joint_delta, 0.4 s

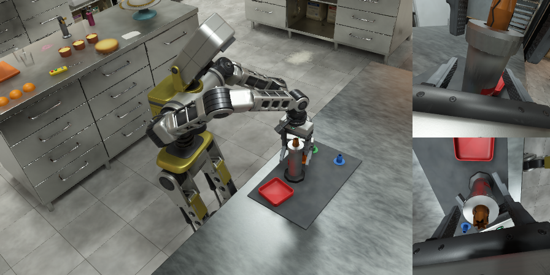R joints 128 -2 -130 76 -39 69 152, 464 19 166, 0 0 -100, -99 15 0, 82. L joints 43 41 -58 97 -45 34 -80, 467 2 103, 17 -98 -9, -98 -17 0, 85. Torso joints 436. Base. Camera 825 -1008 1157, -45 61 -65, 85 51 -12

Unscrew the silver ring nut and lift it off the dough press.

R499500501497501503498446 L500500500500500500500455 B500500500
